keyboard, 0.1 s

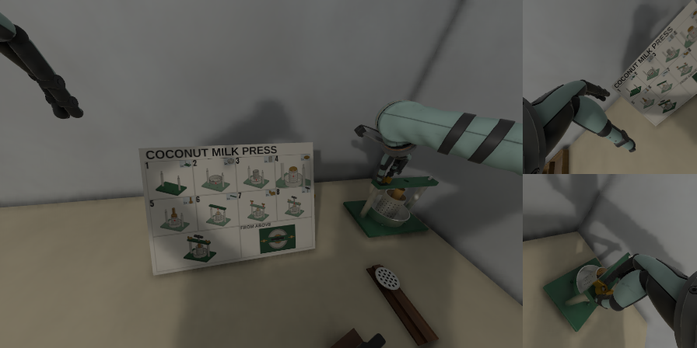R 375 273 407, 0 100 0, 93 0 37, 13, tips 13 18 104, 15 51 105, 5 38 53. L -201 63 152, 0 100 0, 20 0 -98, 81, tips 13 10 103, 18 -89 104, 3 -90 105. Base. Camera 454, 3 57 82, 100 -6 0

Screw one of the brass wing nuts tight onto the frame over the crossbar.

R> a3 s6 z21 thumb 0 -5 0 index 0 6 -1 middle 0 -1 2
